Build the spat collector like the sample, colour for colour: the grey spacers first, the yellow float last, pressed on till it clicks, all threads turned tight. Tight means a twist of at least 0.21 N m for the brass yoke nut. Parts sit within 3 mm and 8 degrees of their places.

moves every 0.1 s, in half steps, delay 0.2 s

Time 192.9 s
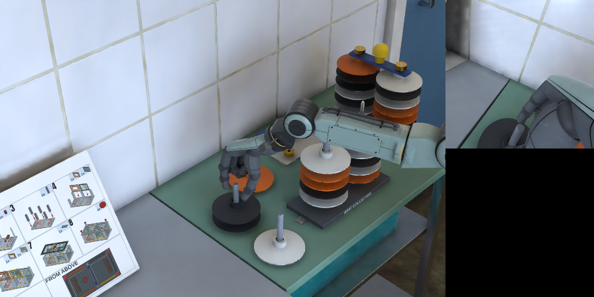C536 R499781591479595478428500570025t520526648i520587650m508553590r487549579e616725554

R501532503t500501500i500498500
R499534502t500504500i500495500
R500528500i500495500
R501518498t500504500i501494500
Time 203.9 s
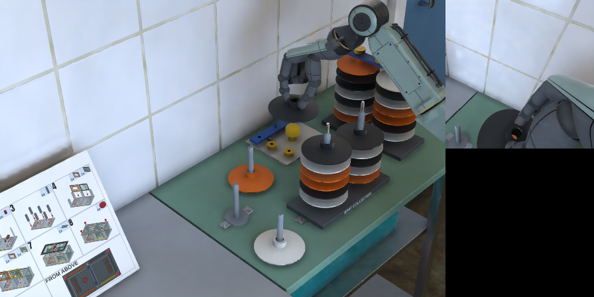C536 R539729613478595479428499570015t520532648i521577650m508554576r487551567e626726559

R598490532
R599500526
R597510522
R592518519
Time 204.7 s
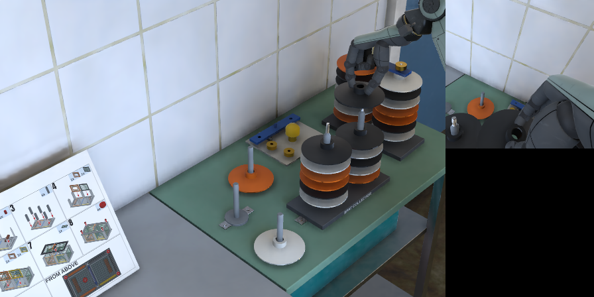C536 R576731623479595478428500570015t520532648i521577650m508554576r487551567e640729554

hold
hold
R502512501
R503526502
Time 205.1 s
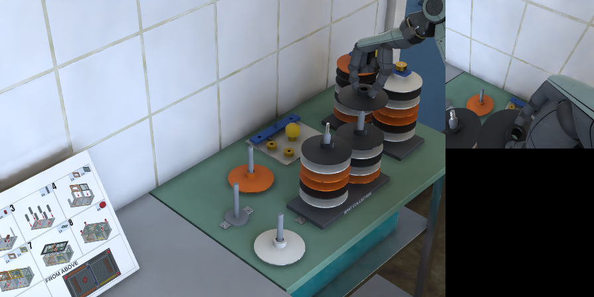C536 R576732623479595478428500570015t520532648i521577650m508554576r487551567e640729553

R502532501
R500532500
R501536498
R501540498
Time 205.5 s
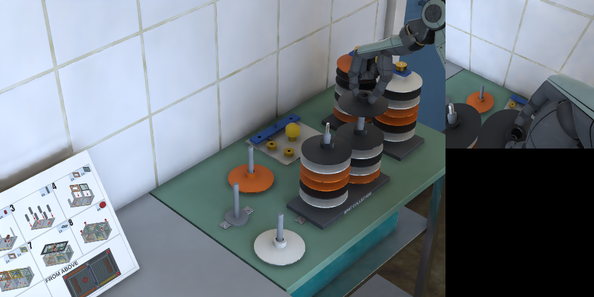C536 R577738623479595478428500570015t520532648i521577650m508554576r487551567e641729550

R500548500
R500554500
R500546500
R500532500t502509498i501492498
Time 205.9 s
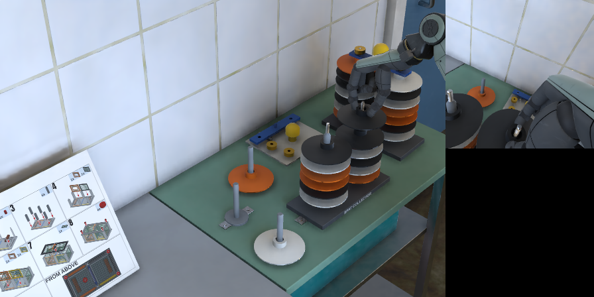C536 R577749623479595478428500570015t520532648i521577650m508554576r487551567e643729545

R500518500t500503499i500497499
R500508500t500499500i500501500
hold
Rt499499500i500501500
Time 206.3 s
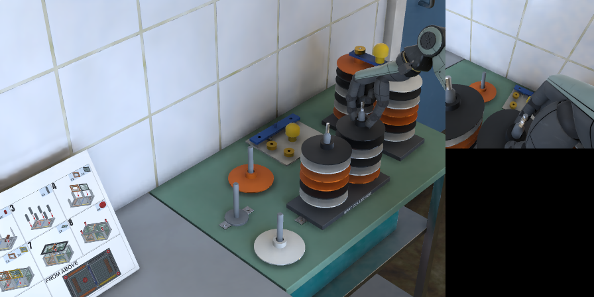C536 R577754623479595478428500570016t520531648i521578650m508554576r487551567e644729543

hold
Rt500497500i500503500
Rt500494500i499507500m500499504r500499503
Rt500495500m500498508r500498507
Rt500498500m500498509r500498509
R500496500m500499509r500498508
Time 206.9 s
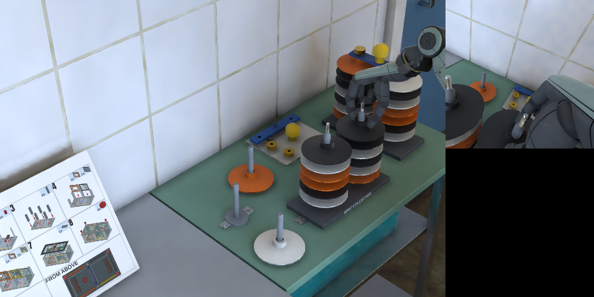C536 R577754623479595478428500570023t520526648i520583650m508554578r487551569e644729543

R498474499500502500500r500499505
R495446497499504502500m500500503r500500503
R482428487499510502500m500501502
R465422473498514503500r500500501
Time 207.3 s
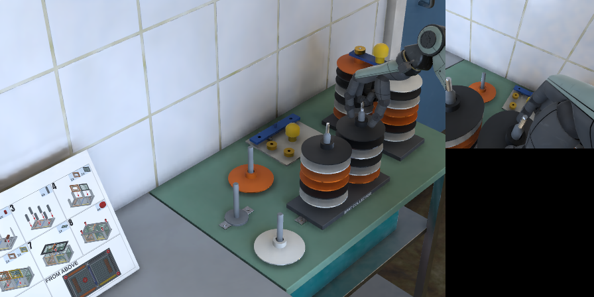C536 R577750623479595478429500571024t520526648i520586650m508552588r487548578e643729544

R447432456496516502500
R439448443496518502500m500500501
R437470438497520505500
R442490438497520505500
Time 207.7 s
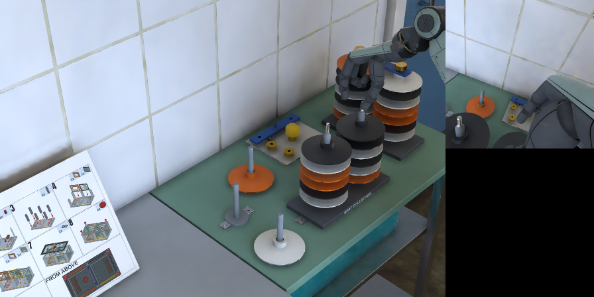C536 R567734616475595480438500578025t520526648i520586650m508553589r487548579e642729546

R447502437498518503500
R451508439498518503500
R452514440497520505500
R454520441497522505500
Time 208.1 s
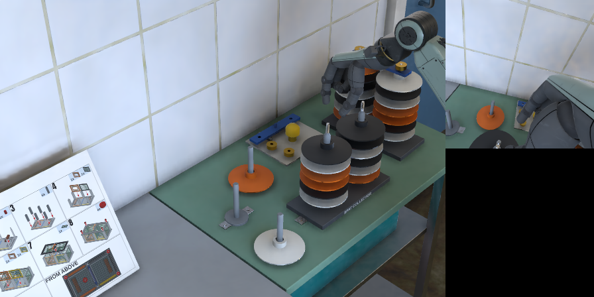C536 R555732602470594483450500587025t520526648i520586650m508552590r487548579e645729542

R456522442498522503500
R456526442498522503500
R457530440498522503500
R459534441498524503500
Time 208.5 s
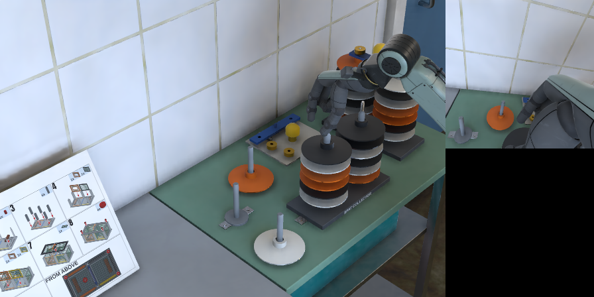C536 R544736589465593487466500594025t520526648i520586650m508552590r487548579e647729541

R458540439498526503500
R454548434499528502500
R452558433499530502500
R456570438498532503500
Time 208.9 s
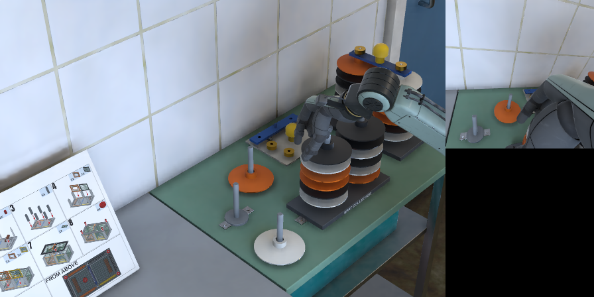C536 R534745575460592494485500599025t520526648i520586650m508552590r487548579e642729542

R468582449498532503500
R479592466499532502500
R490598482499530502500
R495602492499526502500
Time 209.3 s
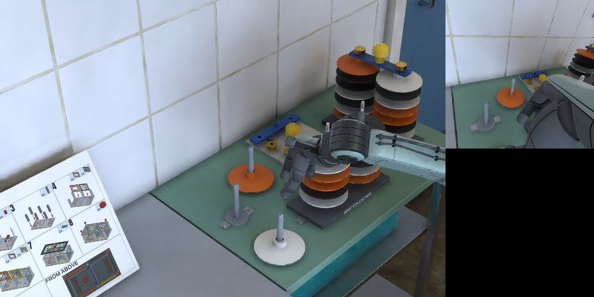C536 R525762563458591505510500599025t520526648i520586650m508552590r487548579e633729541

R499594497498524499500
R500572500498518499500
R500548500500510500500
R503522499
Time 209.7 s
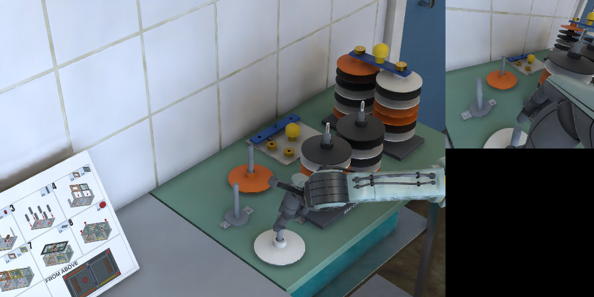C536 R525783562460591513530500595025t520526648i520586650m508552590r487548579e626728539

R503504499
hold
hold
R497518501
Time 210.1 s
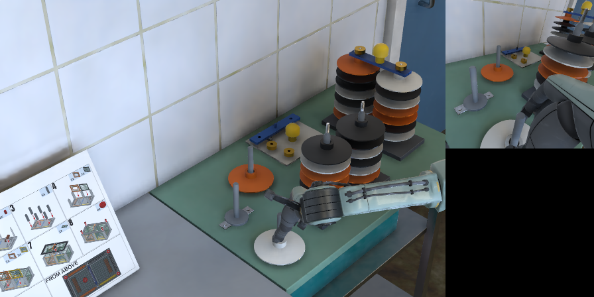C536 R525788562460591514533500594025t520526648i520586650m508552590r487548579e625728539

R497534501t500501500i500498500
R499534502t500504500i500495500
R500526500
R500516500t499504500i500495500
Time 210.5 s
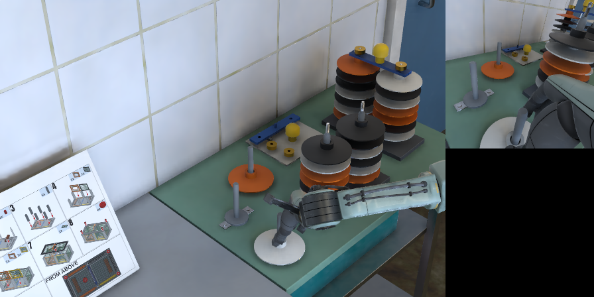C536 R524792562460591514533500595024t520526648i520586650m508552590r487548579e624727539

R500508500t500503500i501495500
Rt500503500i501495500
Rt500503500i501495500
Rt500503500i500495500
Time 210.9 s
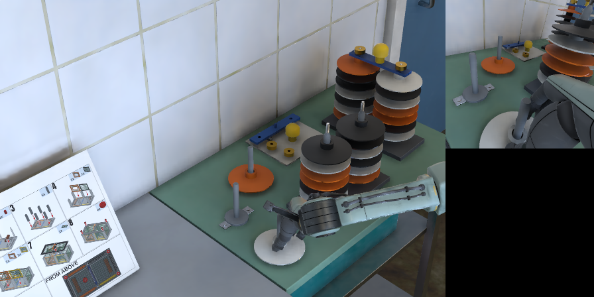C536 R524796562460591514533500595016t520531648i521579650m508552590r487548579e623727539

Rt500502500i500497499m500500499
R500496500t501507499i501493498m500500497r500500497
R500474500t501512497i502489496m500499496r500500496
R500448500m500500496
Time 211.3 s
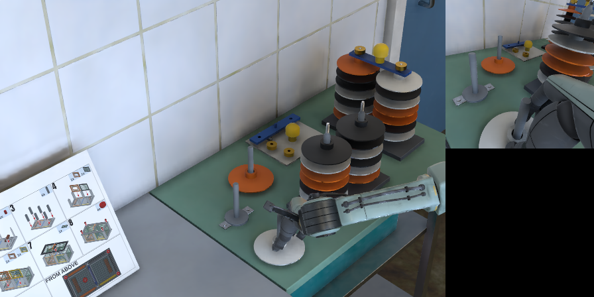C536 R524796562460591514533500595015t519531649i521577650m508553589r487548579e623727539

R500430500t501513497i501488497m500500496r500500497
R500418500m500500496r500500497
R500416500m500500496r500500497
R502416501m500500496r500501497
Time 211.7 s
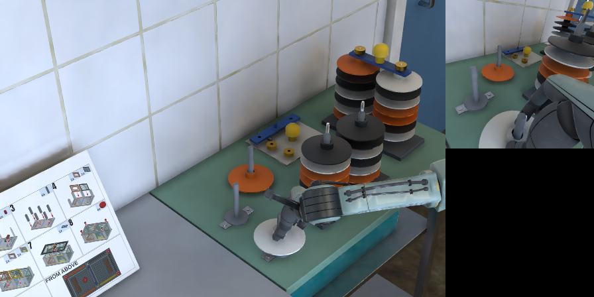C536 R524783562460591514533500595013t519533648i521576650m508553584r487548575e626728539

R503412507m500500496r500501497
R506406513501500503500
R515408526501498503500m500500497r500501497
R525410539501498503500
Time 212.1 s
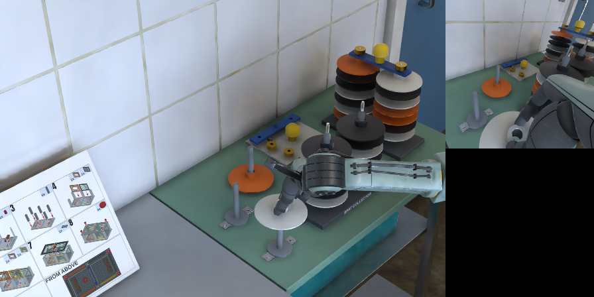C536 R525763563460591514532500595013t519532648i521576650m508553579r487549571e625728539

R533412546m500501498r500501498
R535416550502498501500
R537422554m500501499r500502499
R543430560
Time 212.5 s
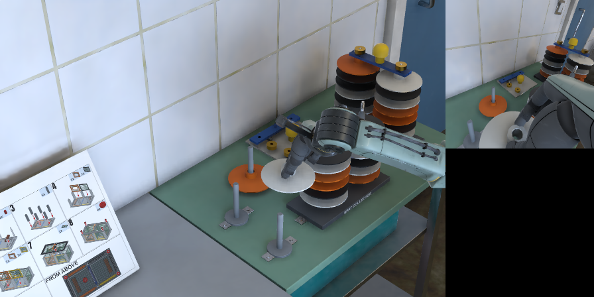C536 R531743571458590513531501595013t519532648i521576650m508553577r487550568e628728541

R552446568
R559464572501504498500
R562484574
R559504572502504497500
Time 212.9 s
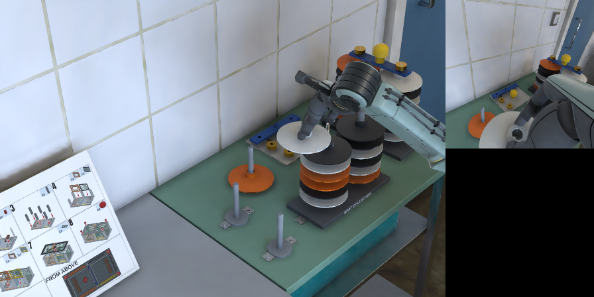C536 R542729585458590513530501595013t519532648i521576650m508554576r487552568e631729543

R545520553
R527526533501502498500
R511518516
hold
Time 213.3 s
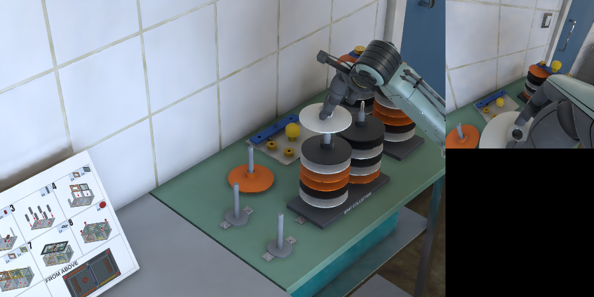C536 R553730599459590513532500595013t519533648i521576650m508554576r487552568e639729544

R498500499500502500500
hold
R500500500
R500502500
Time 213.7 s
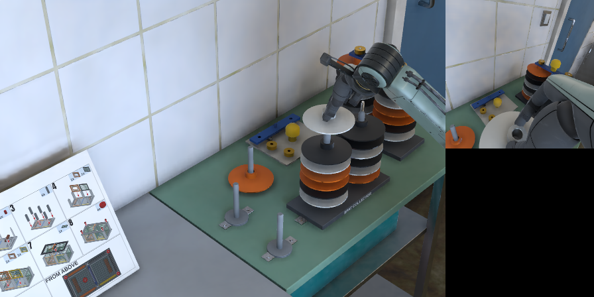C536 R554732600460591514533500594013t519533648i521576650m508554576r487552568e640729544

R500512500
R499524502
R499532502
R500534500
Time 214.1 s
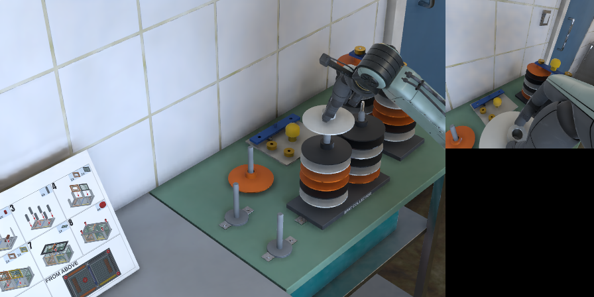C536 R554734600460591514533500594013t519533648i521576650m508554576r487552568e641729543

R502536501
R500538500
R500536500
R500530500t501510498i501491498
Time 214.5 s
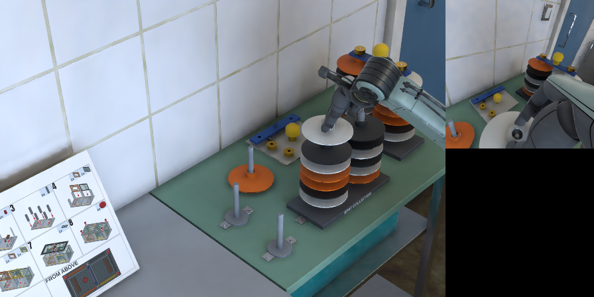C536 R554742601460591514533500594013t519533648i521576650m508554576r487552568e645729542

R500518500t500503499i500497499
R501506498t500499500i500501500
hold
Rt500499500
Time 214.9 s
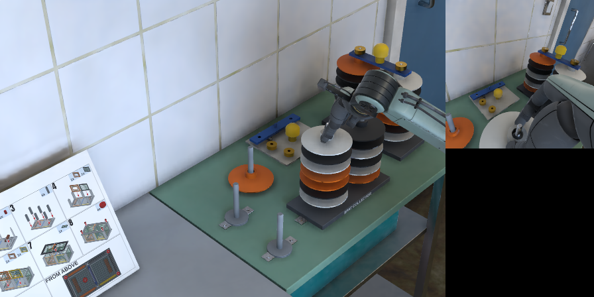C536 R553747600460591514533500594014t519532648i521577650m508554576r487552568e647729542

Rt500499500i500501500
Rt500497500i499503500
Rt501493500i499509499m500499503r500498503
Rm500498508r500497507
Rt500497500i499505500m500499510r500497508
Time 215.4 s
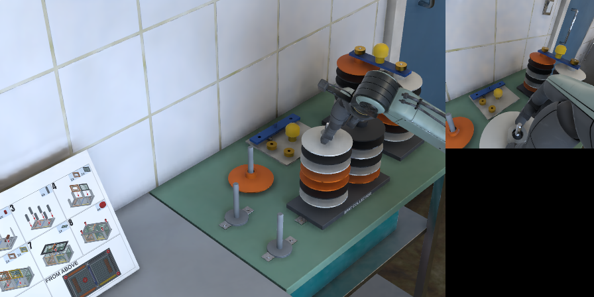C536 R554747600460591514533500594020t519528648i520581650m508553576r487552568e647729542

R499498502m499499508r500498508
R499484502t500501500m499501506r500499505
R493468503m500500503r500500503
R471458508499500497500m500501502r500500502
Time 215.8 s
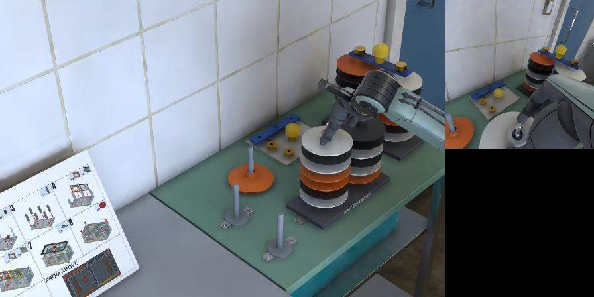C536 R554746600460591514533500594025t519525648i519587650m508552587r487548578e647729542

R448458515499500494500m500500502
R433472524
R430490534498498496500
R434516542499500494500
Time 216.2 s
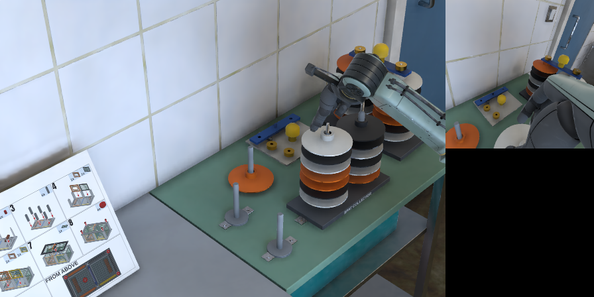C536 R544738604462592513533500594025t519525648i519587650m508552589r487548580e632729546

R439542545499502494500m500501500
R444564545498502496500
R449578544499502497500
R452586539499504497500
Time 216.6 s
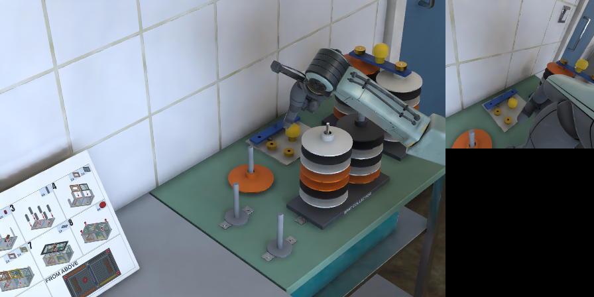C536 R530746613466593512534500594025t520525648i519587650m508552589r487548580e618726551

R456588534499504497500
R458588530501504498500
R460586527500506500500
R461582521500506500500
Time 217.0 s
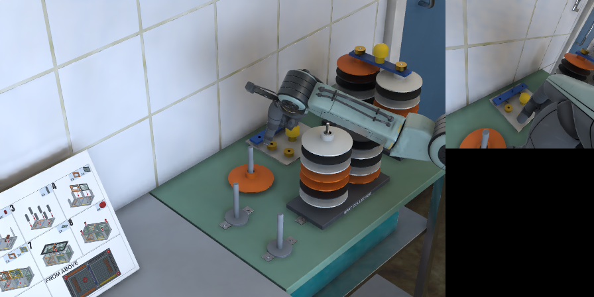C536 R519766621470594512536500593025t520525648i519587650m508552589r487548580e610723555

R463578517500504500500
R470570514500504500500
R478558512
R487538506501502503500
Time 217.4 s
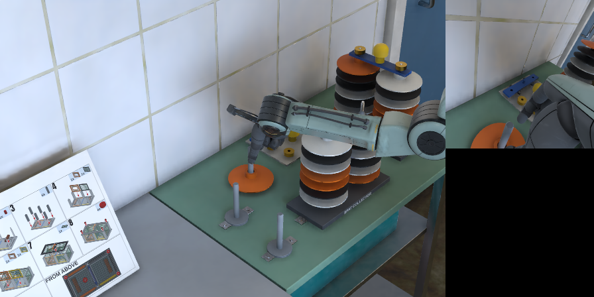C536 R511783626471595513540500592025t520525648i519587650m508552589r487548580e599717559

R496516500
R501504498500500500500
hold
R500500500
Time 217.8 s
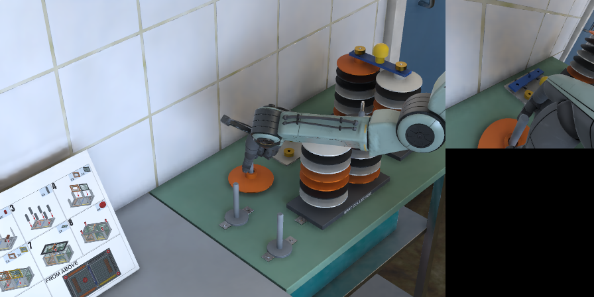C536 R509788627470595513541500591025t520525648i519587650m508552589r487548580e596716560

R499510502
R499526502
R500534500t500503500i501496500
R500530500t500504500i501494500
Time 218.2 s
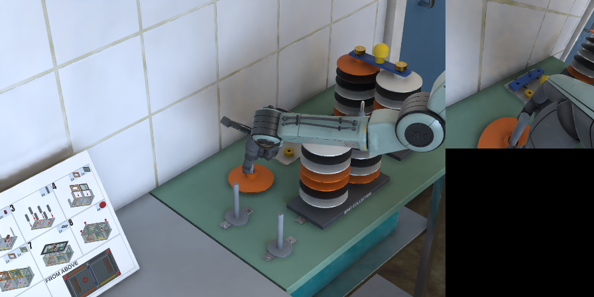C536 R509790627471595513541500591025t520525648i519587650m508552589r487548580e595715561

R500522500t500504500i501494500
R500512500t500504500i500494500
Rt500503500i500494500
Rt500503500i501494500
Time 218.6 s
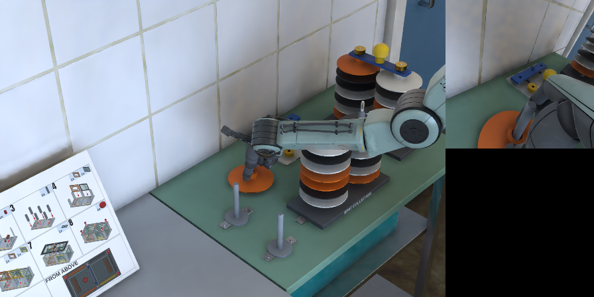C536 R509796627470595513541500591018t520530648i520581650m508553589r487548580e593714561

Rt500504500i501494500
Rt500501500i500497499
R500502500t500506499i500493498m500500498r500500498
Rt501511497i502489496m500499496r500500496
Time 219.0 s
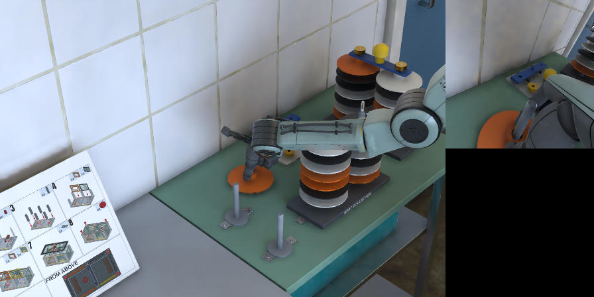C536 R509795627470595513541500591015t520531649i521576651m508553590r487548580e593714561

Rt501513497i502488497
R500486500t501514497i502487497m500500496r500500496
R500460500t501513497m500500496r500500497
R500438500i502487496m500500496r500500497
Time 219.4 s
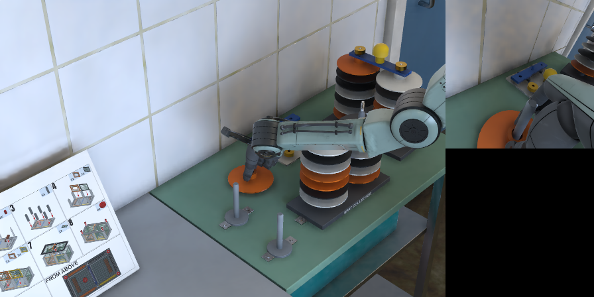C536 R509795627470595513541500591013t520532648i521575650m508552585r487548576e594714561

R500424500m500500496r500501497
R500418500
R500418500m500500496r500501497
R502428501
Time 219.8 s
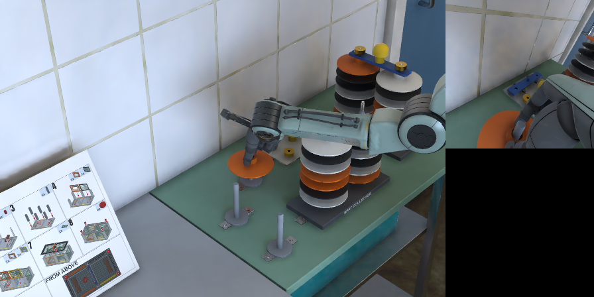C536 R509779627470595513541500591013t520532648i521575650m508552581r487549572e598716560

R503444502m500500497r500501497
R517448503
R538442507m500501498r500501498
R557436507
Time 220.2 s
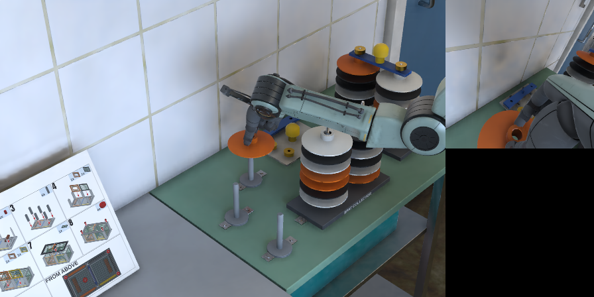C536 R511764627470595513541500591013t520532648i521575650m508552577r487550569e599717559

R567432506
R571428504
R573430503
R575434500
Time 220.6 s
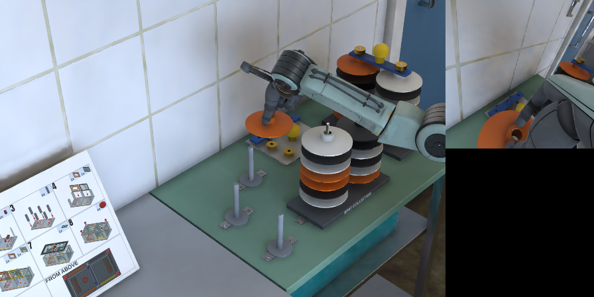C536 R525749628470594513541500591013t520532648i521575650m508553576r487551568e609722558

R579436497499500497500
R582440492
R586446490
R590456488
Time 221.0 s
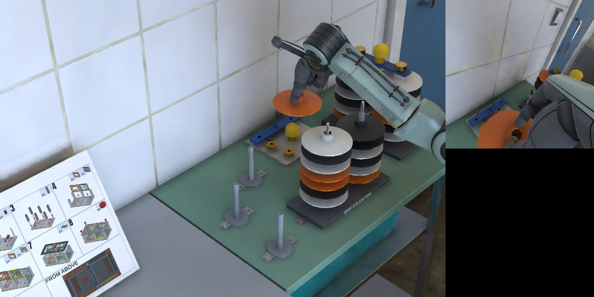C536 R543734627470595513540500591013t520532648i521575650m508553576r487551568e617725556

R594468485
R597484485
R597502487500502500500
R582518489
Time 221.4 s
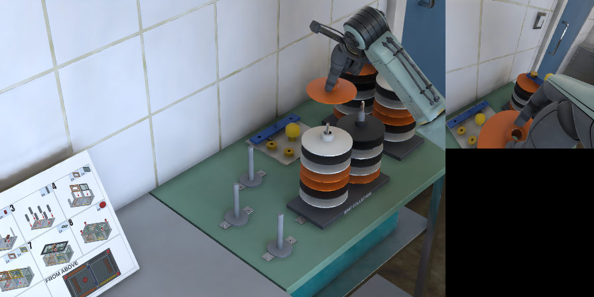C536 R563727624470595513540500591013t520532648i521575650m508553576r487551568e629728552

R557526495t502513497m500501500r500501500
R530524497
R510512499
hold
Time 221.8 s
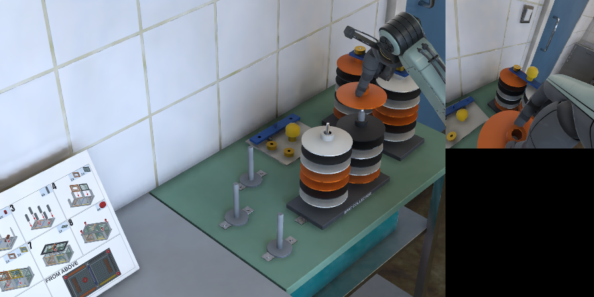C536 R577731622470594513541501591013t520532649i521575650m508554576r487551567e641729545

hold
hold
R502512501
R501526503
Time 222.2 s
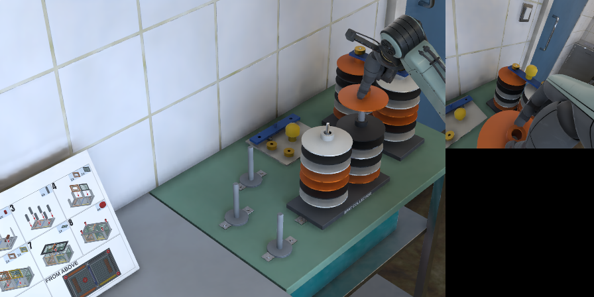C536 R577732623470595513541500591014t520532649i521575650m508554576r487552568e641729544

R501532503
R500534500
R500538500
R500538500
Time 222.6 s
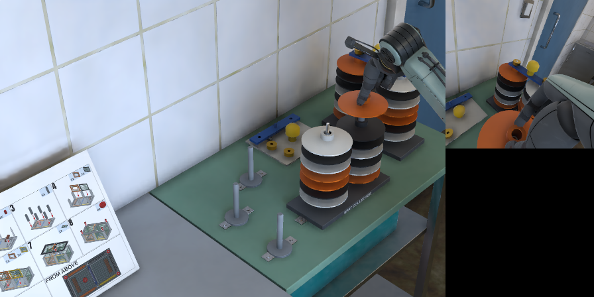C536 R577739623471595513541501591014t520532649i521575650m508554576r487552568e645729542

R500534500
R500530500t502510498i501491498
R500520500t500503499i500497499
Rt500499500i500501500
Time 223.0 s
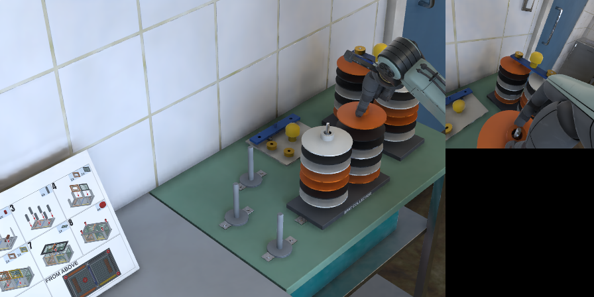C536 R577747623471595513541501591014t520532649i521575650m508554576r487552568e648729539

hold
R500502500t500499500i500501500
hold
Rt500497500i500503500
Rt500493500i499509500m500499503r500499503
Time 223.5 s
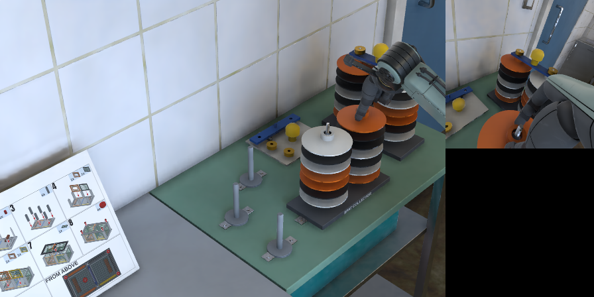C536 R577747623470595513541500591017t520530649i521577650m508554576r487552568e649729539

Ri498512499m500498508r500499506
Rt499496500i498508499m500498509r500499506
Rt499500500i499502500m500499509r500499507
R500496500t499502500m500500506r500499506
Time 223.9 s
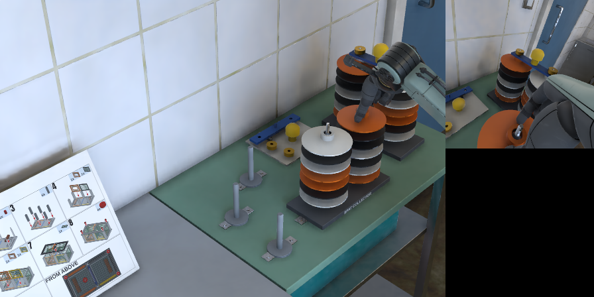C536 R577748623470595513541500591027t520524649i519588650m508552583r487550573e649729539

R498484499t500502500m500500503r500498505
R493472503500498500500m500501502
R475466513501496498500
R454468525499492497500t500501500i500497500r500500501
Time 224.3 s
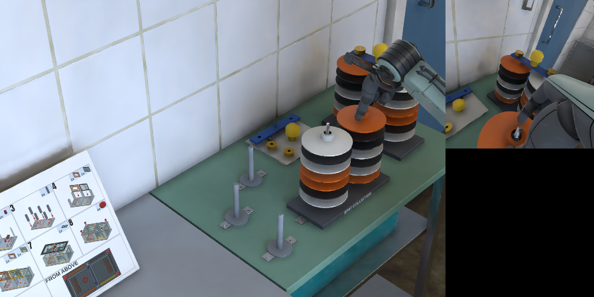C536 R577744623470595513541500591025t519525649i519587650m508552588r487548579e647729540

R431480540498488496500t500505500i501494500
R420494554498486496500
R422510565499484497500i501494500
R430526567500482496500t500504500i500495500
